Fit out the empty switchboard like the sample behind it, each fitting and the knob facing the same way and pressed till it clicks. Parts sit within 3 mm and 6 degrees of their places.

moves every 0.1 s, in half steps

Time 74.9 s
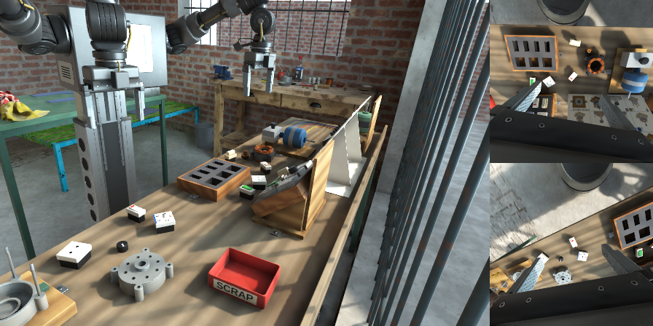C523 R425554423500600500565500576110e367469414 L512545503500600500565500576110e501464563

hold
B500500506
B500500521
L501500503 B500500539
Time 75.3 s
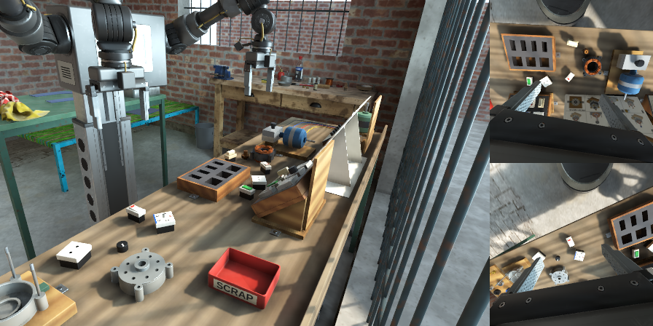C523 R430554425500600500562500578110e370469414 L514545508500600500562500578110e501464566

R504498505 B500500552
R506498506 L505500507 B500500556
R504498505 B500500550
B500500536
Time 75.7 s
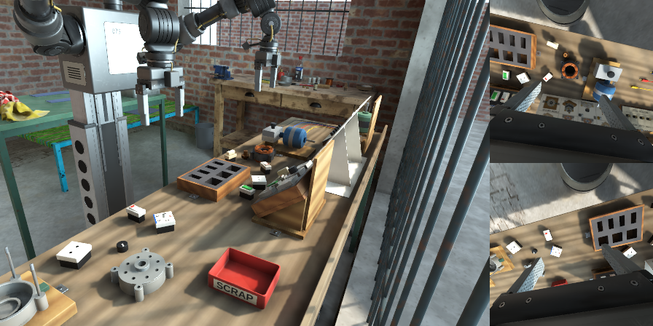C523 R451553438500600500549500587110e393469417 L521545533500600500549500587110e498464587

B501500517
R492502493 L495498493 B508500502
B522500498
B536500499
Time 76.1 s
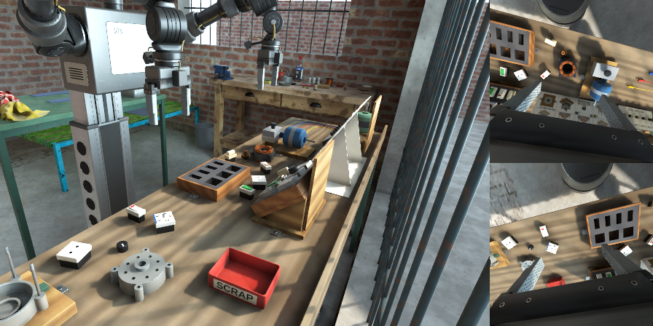C523 R456553436501600500548500588110e400469415 L524544532501600500548500588110e500464589

B540500500
R513504498 B534500500
B519500500
hold
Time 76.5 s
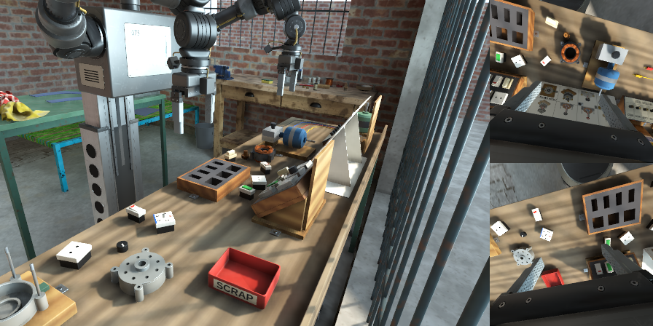C523 R471555428499600501548500588110e412469409 L540546525499600501548500588110e512464583

hold
hold
hold
hold
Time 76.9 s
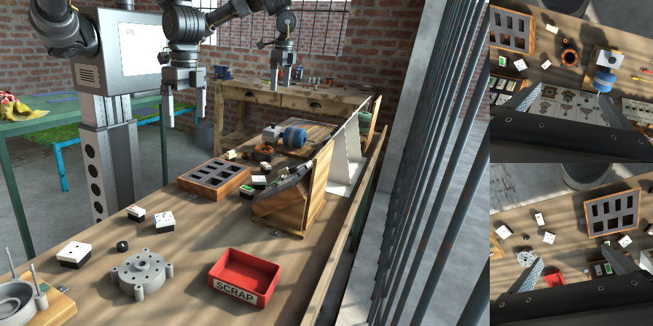C523 R465551431501600499548500588110e411469408 L533543528501600499548500588110e512463584

hold
hold
hold
hold
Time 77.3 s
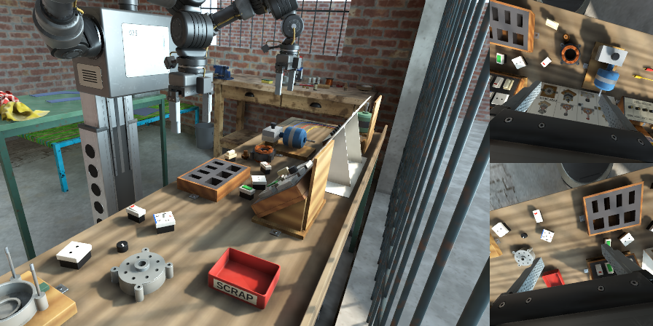C523 R469554429499600500548500588110e412470409 L537546526499600500548500588110e512464582

hold
R489520498500500500460e496504495 L491510495500510500460
R485550487500500500460e490518485 L493530480501526503460
R467570477500500500460e476534470 L483542462502548504460
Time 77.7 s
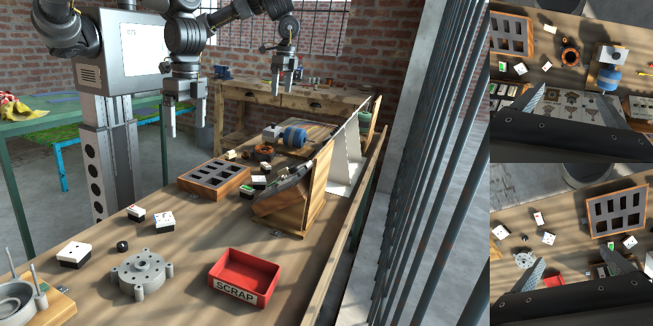C523 R465559429500600500548500588096e411471408 L535548524499600500558500581090e512465581

R445576471500500500460e463544460 L467542449503568502465
R429580466500500500460e453554454 L457544443505584503500
R423582465501502498466e446552457 L457546438505590503500
R426586464 L464552435506590501500
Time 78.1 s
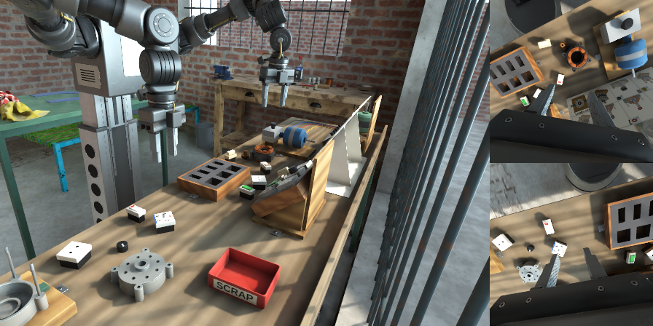C523 R451576422500600500549500587041e402481399 L526558512498600505594500535062e510468567

R430588464 L470554432506592501500
R432586465 L474556429506594501500
R437578468e444570470 L474554429505592499500
R451568476e454570476 L475554428504592498500e466542418
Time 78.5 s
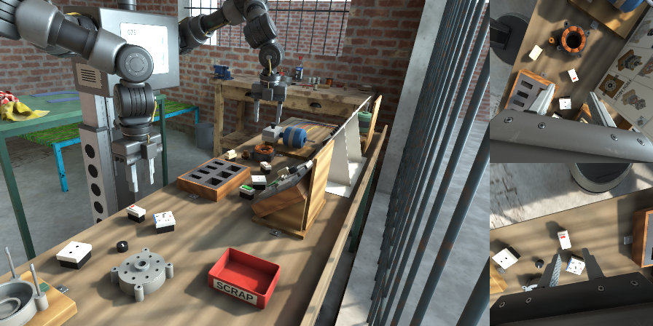C523 R438593415500600500549500587041e391494392 L521569498503600509596500471062e503473549

R470556485e473554487 L480554426505592496500e471560426
R488536493 L486558425505592496500e475574432
R498520499 L490560425505592496500e469574434
R501510503 L492560426503592495500e468574440
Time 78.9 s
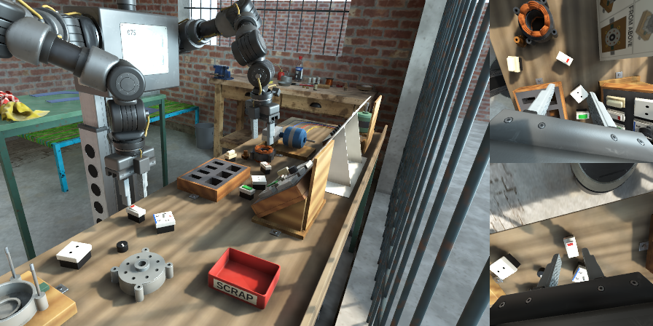C523 R436600414500600500549500587041e387501390 L518581482511599508558500419062e497486534

R499506502 L493560424501590494500e467578446
L495562433501578494500e469574457
L499564446500562496500e472572465
L502564469499538497500e481566480
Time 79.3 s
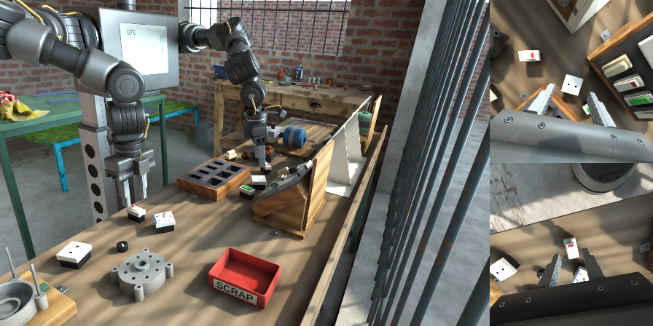C523 R435601413500600500549500587041e388502390 L517594469517599502511500401062e490502524

L503558488499518497500
L502536497
L500514500
L500500500
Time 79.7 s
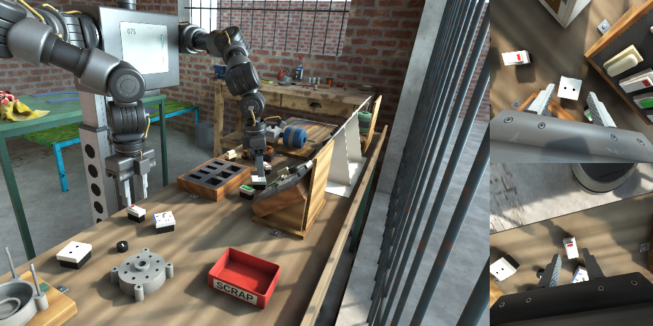C523 R435601414500600500549500587041e388501391 L517600468518598501506500400062e488509522

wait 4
L502500501
hold
hold
hold
R500510500
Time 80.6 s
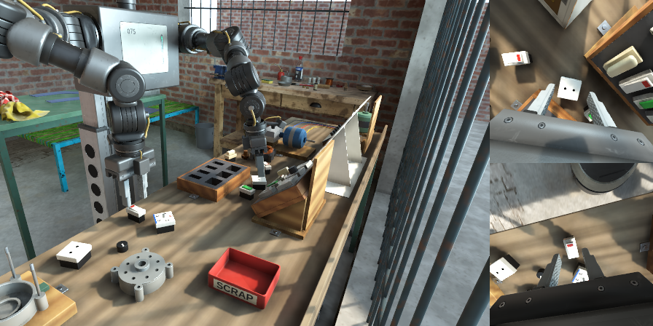C523 R435601414500600500549500587041e388501390 L517601468518598501507500400062e488509523

R499520502
R497528501500498500500
R497530501
R499528502
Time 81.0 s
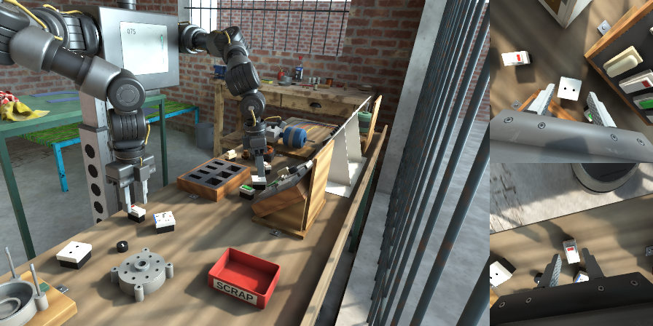C523 R435606414500600500548500588041e389504391 L517601468518598501507500400062e488509523

R499524502498498499472
R500514500
R499506502500500500500
hold
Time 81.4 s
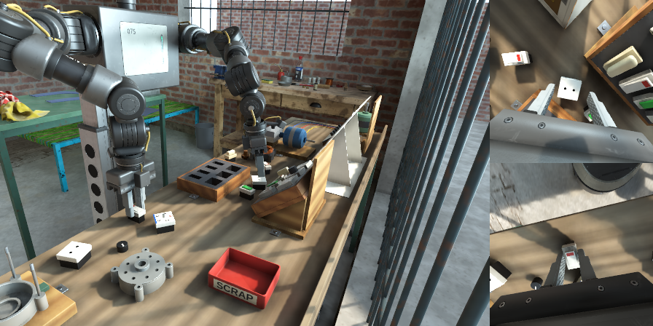C523 R435609414500600500547500588024e389507391 L517600468518598501507500400062e488509523

hold
hold
R502494501500498500500
R504474505500490500500
R509450512500478500500
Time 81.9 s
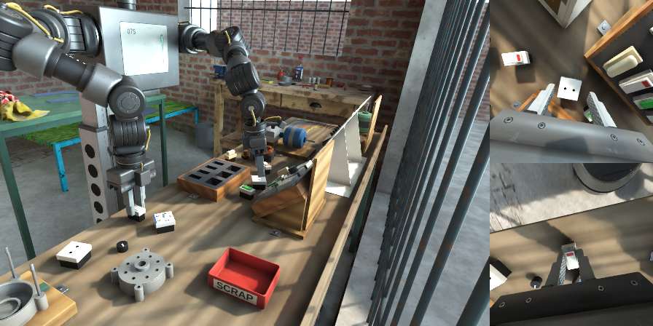C523 R435607414501600500545500589023e389506391 L517601468518598501507500400062e488509523

R514438524500456500500
R521436535500436500500
R527448541499424502500e541460517
R531462543499418502500e547466518
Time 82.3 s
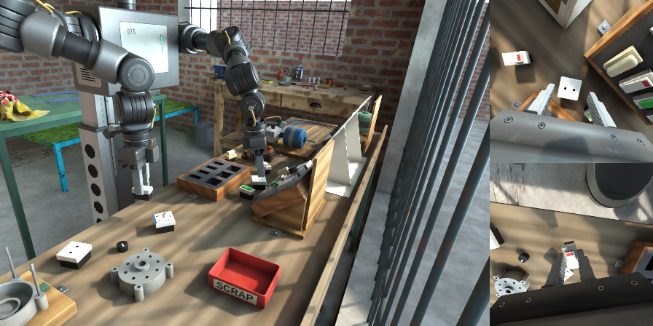C523 R439595420501600500506500600023e393498392 L517600468518598501507500400062e488509523

R531476546499416502500e551476520
R530484545500416500500e550482522
R528494544500416500500e548488521
R530498545500416500500e550492522
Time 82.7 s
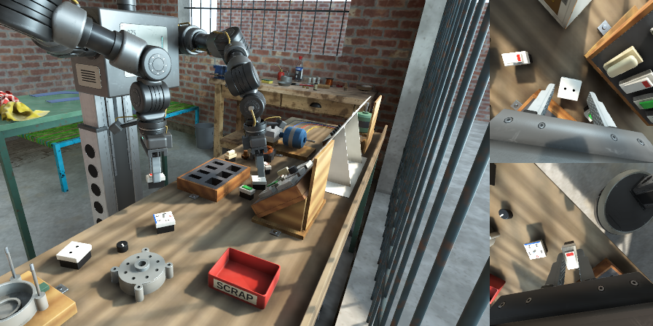C523 R445592429500600500449500586023e403494396 L517601468518598501507500400062e489510523

R531500546500414500500e552494526
R531502546500414500500e551494527
R531504546500414500500
R530504545500416500500
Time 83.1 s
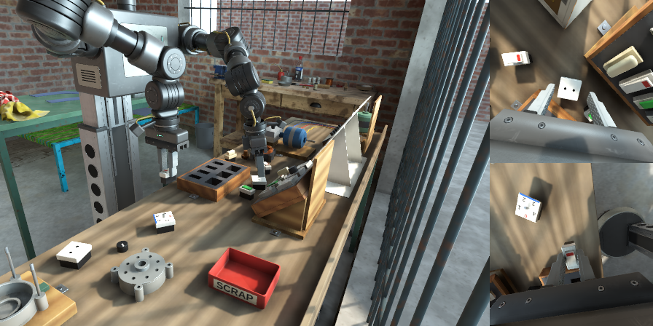C523 R452592439500600500409500541023e414492402 L517601468518598501507500400062e488509523

R530504545500416500500
R528506544500416500500
R530506545500416500500e547496534
R530506545501416498500e545492538
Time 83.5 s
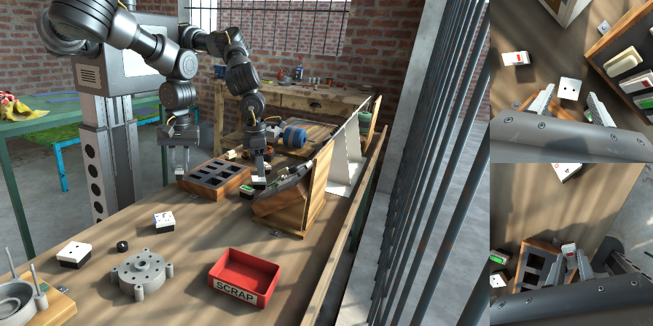C523 R458594448500600500402500482023e424493408 L517600468518598501507500400062e488509523

R530506545501416498500
R530508545500416500500
R529510542500418500500 L500498500
R525510540500426500500
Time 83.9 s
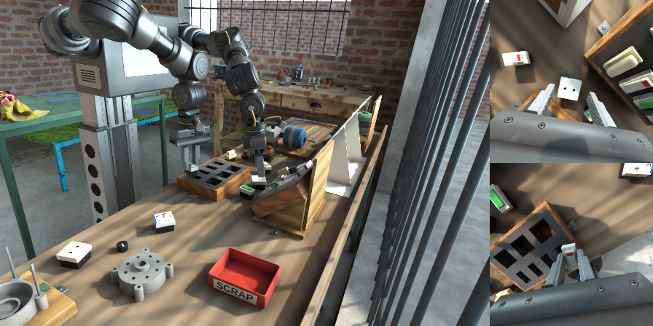C523 R464595457500600500428500430023e433492416 L517600468518598501507500400062e489509523

R520510530500444500500
R512508519498466499500
R505508507501484498500
R501504503501494498500
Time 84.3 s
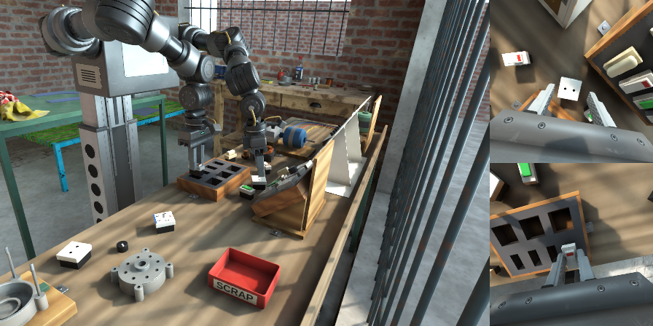C523 R467597461500600500451500413023e437493420 L517600468518598501507500400062e489509523

R500502500
R500500500
hold
hold
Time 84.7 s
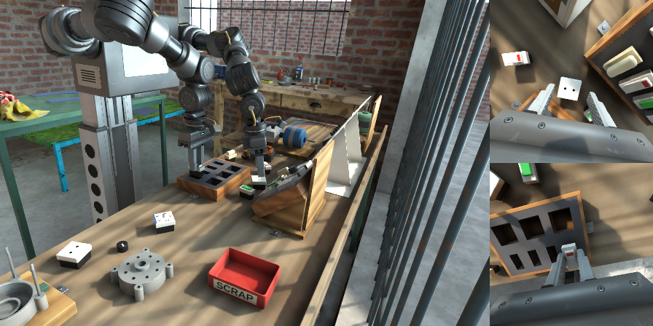C523 R467598461501600500452500412023e437494420 L517600468518598501507500400062e489509523

hold
hold
R496502502
R494504503499500502500
R494506503
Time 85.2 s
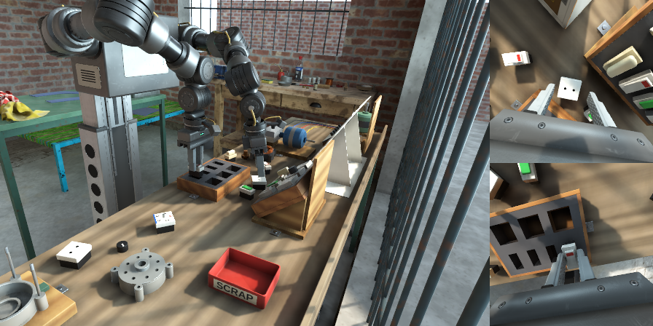C523 R466598461501600500452500412023e437494420 L517600468518598501507500400062e489509523

R496508502
R499512502
R500512500
R500512500
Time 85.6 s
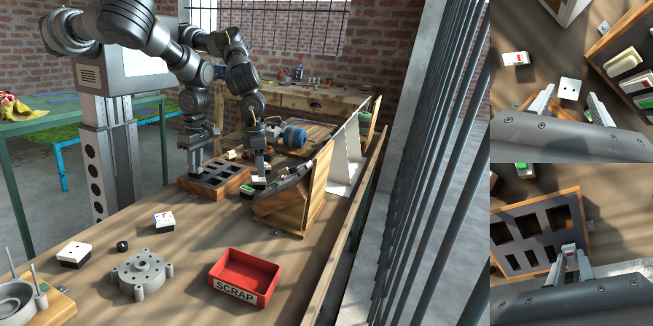C523 R466600462500600500452500412023e438496420 L517600468518598501507500400062e489509523

R500514500e503506502
R500518500e506508506
R500522500
R500516500
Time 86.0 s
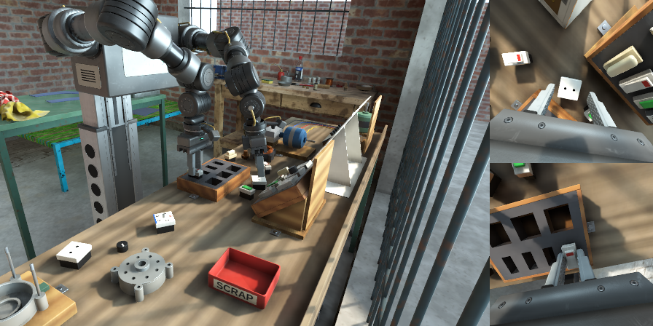C523 R466602461500600499452500412023e438497421 L517601468518598501507500400062e488510523

R500514500
R500514500
R500518500
R500522500
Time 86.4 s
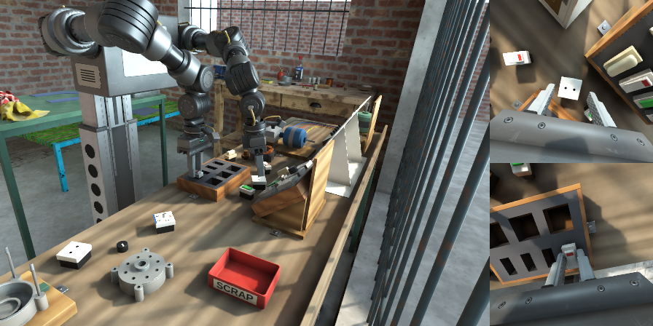C523 R466603461500600499452500412023e438498421 L517600469518598501507500400062e488509523

R500526500
R500530500
R500530500
R503502499
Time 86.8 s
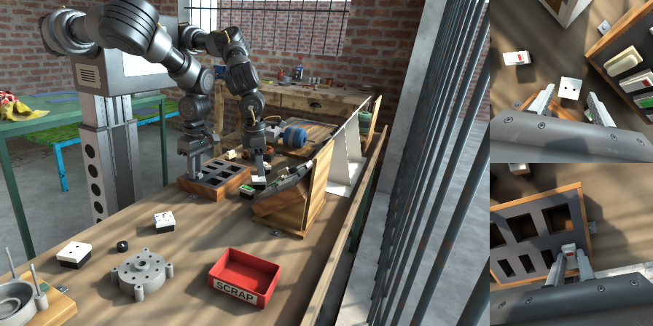C523 R466604461500600499452499412023e439499421 L517600469518598501507500400062e488509523

hold
hold
hold
hold
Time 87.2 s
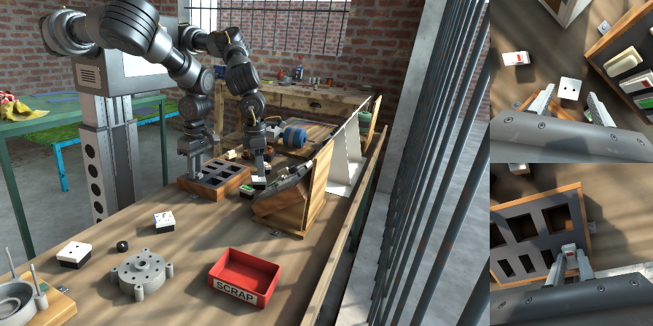C523 R466604461500600499452499412023e439499421 L517600468518598501507500400062e489509523

hold
R502498501
R502496501
hold
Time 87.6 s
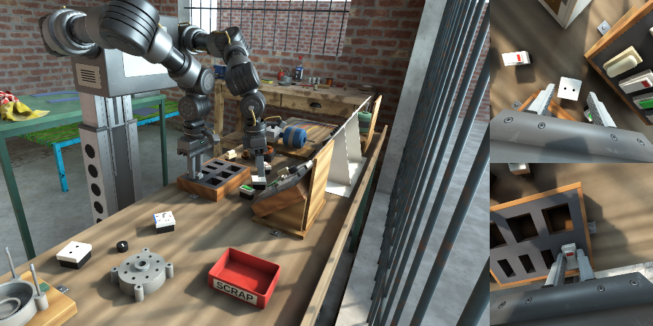C523 R466604461500600499452499412023e439499421 L517600468518598501507500400062e489509523

hold
R499500502500500500500
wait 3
R500500500500500500510 L499510502
R500500500500500500509 L499520502
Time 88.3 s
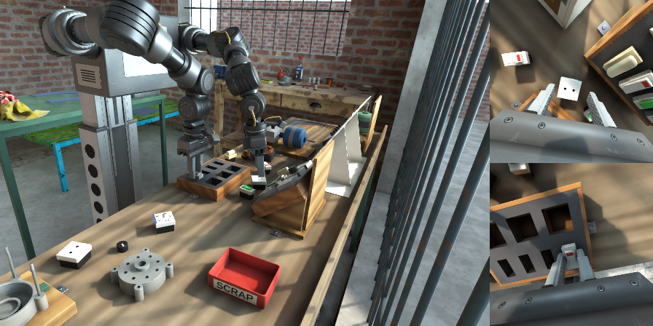C523 R466604461500600499452499412023e439499421 L517601468518598501507500400062e489510523

L499528502e497532498
L499530502500498500500
L498530503
R500496500 L499524502500498500470
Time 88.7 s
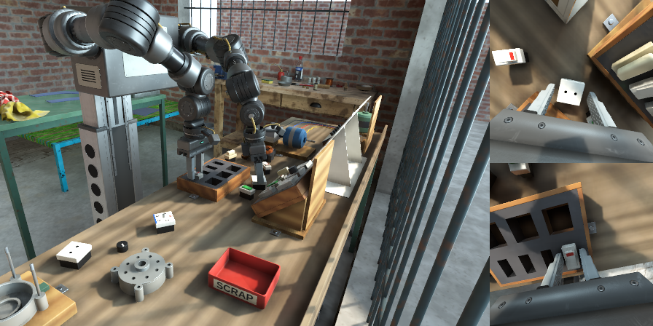C523 R466605461500600499452499412032e439499421 L517606469518598501507500400062e488516522

R499474502 L500514500
R498454499 L500504500
R494452487502498501500
R485466473
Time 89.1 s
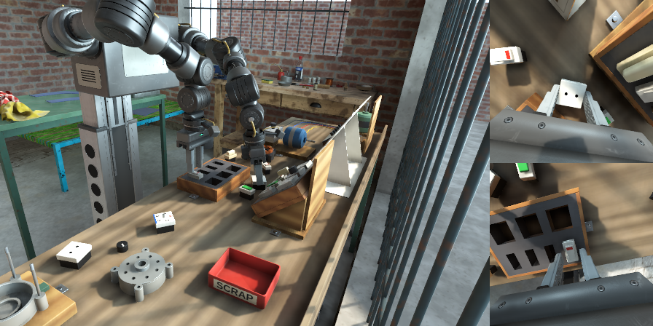C523 R466597461500600500452500412032e436493420 L517609469518598501508500400045e487517522

R471480446500494500500
R458490420500492500530 L499494497
R449496404500490500500 L498468499
R443500398500490500500e407508430 L497440501500502500500
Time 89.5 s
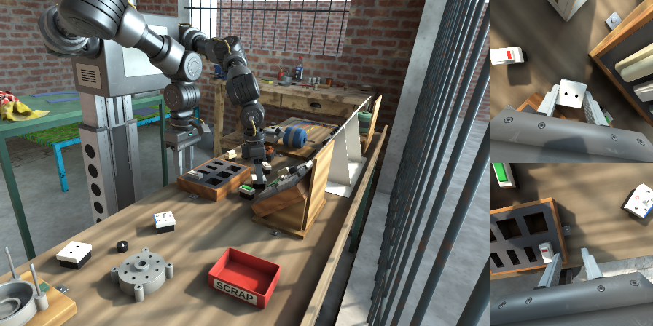C523 R458595446500600500457500410046e424491409 L517607469518598501508500400045e488515522

R443504395500488500500e400516433 L491424508500508500500
R443506398500488500500e395526437 L477426517500518500500
R445508399500490500500e397528447 L454446527500536500500
R444508396499490502500 L437472537502552501500
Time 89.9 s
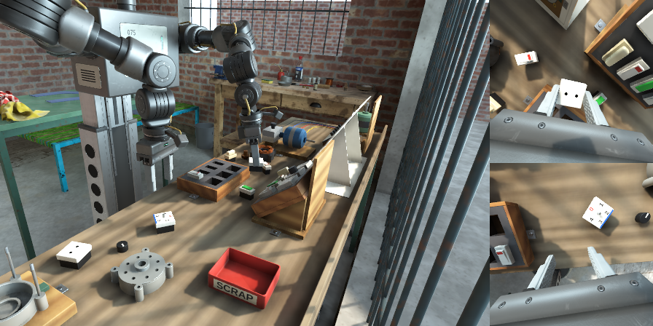C523 R446596425500600501464501407062e402496396 L512593472518598498494499400045e496502529

R445508395498490499500 L424500544502558501500
R445508395498490499500e401524471 L426514545502558501500
R444510396500490500500 L443526534501546503500
R445510399499488502500 L463526520501528503500
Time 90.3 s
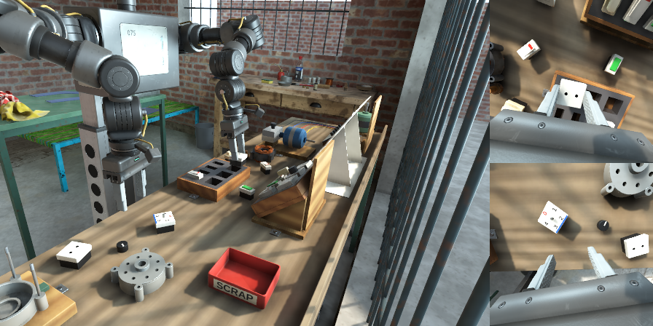C523 R435597403501600500471501404062e383500390 L498594480517598492457500410045e502498537

R444508396499488502500 L483520509500514500500
R446508397498488499500 L495512504500504500500
R448508403498490499500
R453508410498492499500
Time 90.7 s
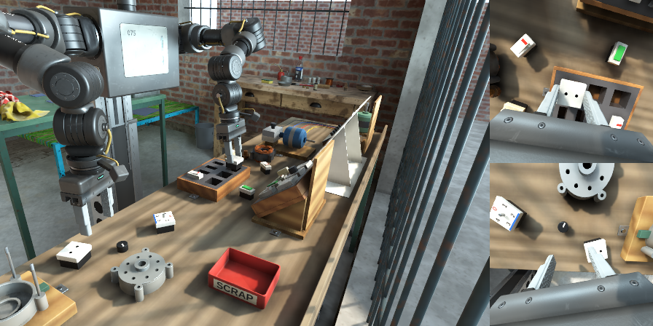C523 R424599382501600500479500402062e370502388 L496597481516598491452500412045e503500537

R466506432499494502500e478514499
R478506457499494502500
R490502481
hold
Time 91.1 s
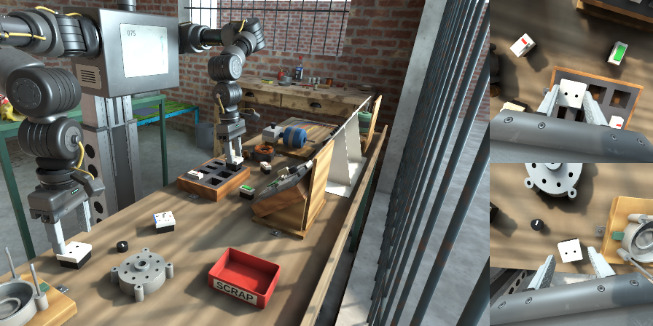C523 R418601372500600500483500402062e366504388 L496597481515598492452500412045e503500537

hold
R501500503
hold
hold
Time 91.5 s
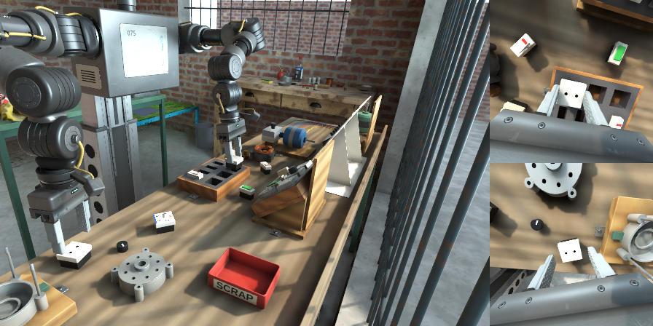C523 R418601372500600500482500402062e366504388 L496597481516598492452500412045e503500537

hold
L497500501
hold
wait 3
L499502502
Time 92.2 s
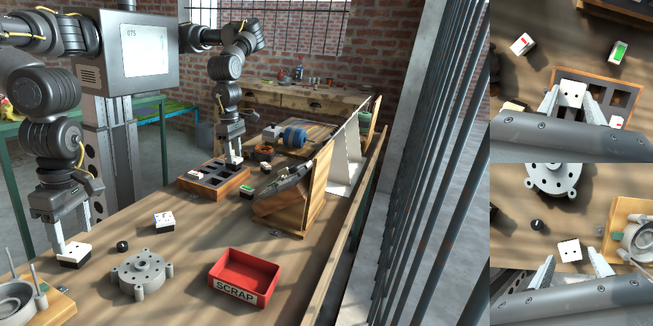C523 R419601372500600500482500402062e366504388 L496597481516598492452500412045e503500537

L498506503
L499510502
L499512502
L500512500
